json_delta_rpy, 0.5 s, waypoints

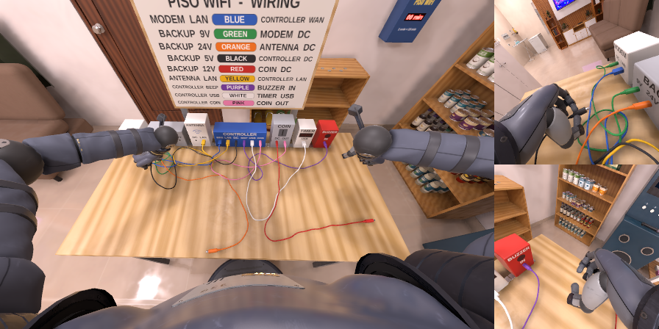R 450 -420 157, 34 4 -94, 10 -99 0, 12, tips 17 28 106, 18 66 108, 7 43 74, -10 40 66, -22 39 60. L 578 344 62, 23 14 -96, 13 -98 -12, 1, tips 18 -35 106, 19 -56 108, 6 -45 63, -10 -43 56, -22 -42 51. Base. Head -6 54. Camera 123 -8 617, 58 -6 -81, -11 -99 0

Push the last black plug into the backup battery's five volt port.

{"right": {"position": {"x": 0.0, "y": 0.1, "z": 0.0}, "grip": 0.13, "thumb": {"thumb_x": -0.7, "thumb_y": -0.2, "thumb_z": 0.3}, "index": {"index_x": -0.4, "index_y": 0.8, "index_z": -0.5}, "middle": {"middle_x": 0.0, "middle_y": 0.0, "middle_z": 0.1}, "ring": {"ring_x": 0.0, "ring_y": 0.1, "ring_z": 0.1}, "little": {"little_x": 0.3, "little_y": 0.0, "little_z": 0.0}}, "left": {"position": {"x": 45.7, "y": -40.6, "z": 5.9}, "rotation": {"roll": 6.5, "pitch": -1.6, "yaw": -14.7}, "grip": 0.00, "thumb": {"thumb_x": 0.9, "thumb_y": -5.4, "thumb_z": -2.5}, "index": {"index_x": 1.1, "index_y": 5.7, "index_z": -3.1}, "middle": {"middle_x": 0.0, "middle_y": 0.2, "middle_z": 0.1}, "ring": {"ring_x": -0.1, "ring_y": -0.2, "ring_z": -0.2}, "little": {"little_x": 0.4, "little_y": 0.0, "little_z": -0.1}}, "head": {"pan": -0.2, "tilt": 0.0}}
